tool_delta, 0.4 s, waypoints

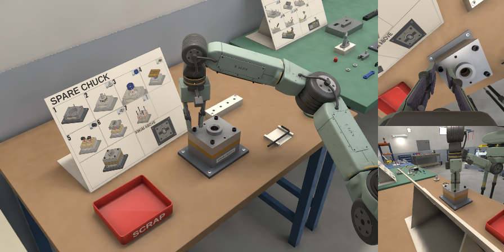R 13 748 947, 1 100 0, 99 -1 14, 24. Base. Camera 880, 0 63 78, 100 1 0

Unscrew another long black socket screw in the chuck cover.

R509515499500499604500 B500500500
